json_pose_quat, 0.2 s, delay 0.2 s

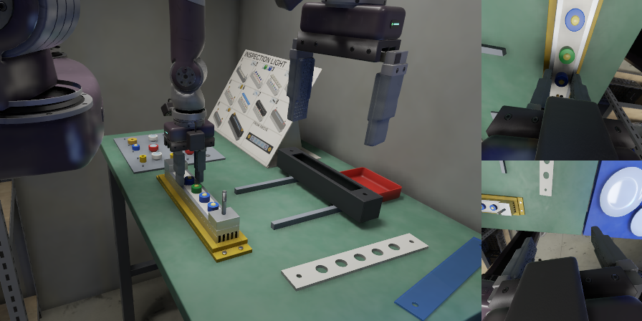R 369 -333 288, 0 1 -100, 28 -96 -1, 94. L 330 45 54, 0 0 -100, -100 -1 0, 34. Base. Camera 81 -643 405, 44 81 -39, 89 -46 5
{"right": {"position": [0.369, -0.333, 0.288], "rotation": [0.003, -0.990, -0.143, 0.000], "gripper": 0.094}, "left": {"position": [0.330, 0.045, 0.054], "rotation": [0.000, -0.711, 0.703, 0.000], "gripper": 0.034}, "base": [0.000, 0.000, 0.000]}

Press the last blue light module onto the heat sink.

{"left": {"position": [0.327, 0.056, 0.112], "rotation": [0.001, -0.694, 0.720, 0.001]}}
